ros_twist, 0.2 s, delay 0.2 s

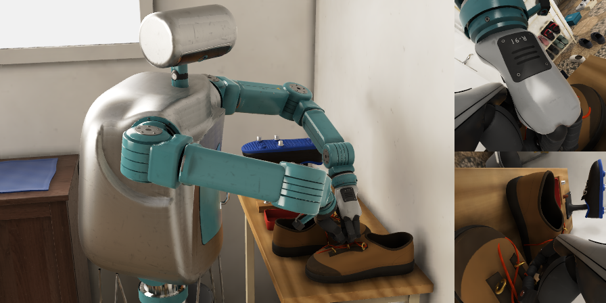R 445 117 75, 60 1 -80, -33 91 -24, 0, tips 18 39 107, 20 51 108, 7 44 70. L 460 116 82, 8 0 -100, -34 94 -3, 0, tips 18 -38 106, 19 -54 107, 7 -43 69. Base. Camera 469 -1337 817, -20 92 -32, 98 21 -2

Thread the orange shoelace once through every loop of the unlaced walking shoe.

right_twist: {linear: {x: 0.000, y: 0.000, z: 0.000}, angular: {x: 0.00, y: 0.00, z: 0.00}}
right_gripper: {position: 0.000}
right_thumb: {thumb_x: 0.000, thumb_y: 0.000, thumb_z: 0.000}
right_index: {index_x: -0.002, index_y: -0.006, index_z: -0.001}
right_middle: {middle_x: 0.000, middle_y: 0.000, middle_z: -0.009}
left_twist: {linear: {x: 0.000, y: 0.000, z: 0.000}, angular: {x: 0.00, y: 0.00, z: 0.00}}
left_gripper: {position: 0.005}
left_thumb: {thumb_x: 0.000, thumb_y: 0.000, thumb_z: 0.000}
left_index: {index_x: 0.000, index_y: 0.000, index_z: 0.000}
left_middle: {middle_x: 0.000, middle_y: -0.001, middle_z: 0.018}
cmd_vel: {linear: {x: 0.000, y: 0.000}, angular: {z: 0.00}}
